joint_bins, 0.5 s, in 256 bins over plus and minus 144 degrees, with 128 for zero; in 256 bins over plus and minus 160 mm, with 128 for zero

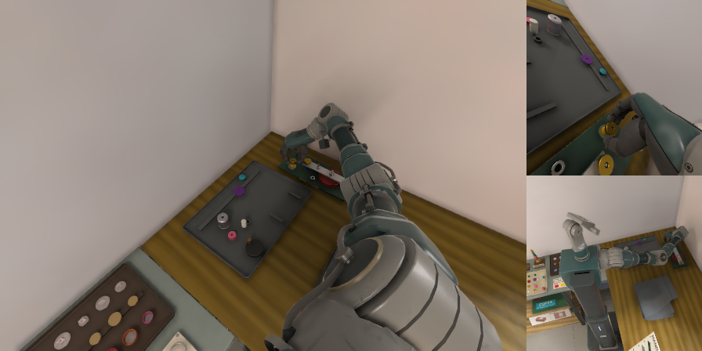R joints 24 53 11 42 77 -78 -80, 474 -596 57, 2 -1 -100, 84 55 1, 25, tips 15 24 124, 24 62 126, 7 66 125, -9 40 66, -21 39 60. Torso joints 764. Base. Head -46 48. Camera 108 -63 683, 47 -48 -75, -72 -70 0

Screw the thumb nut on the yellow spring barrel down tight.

114 125 136 146 119 140 160 12 129 137 127 127 125 127 127 124 127 128 128 124 128 128 125 128 128 128 128 128 128
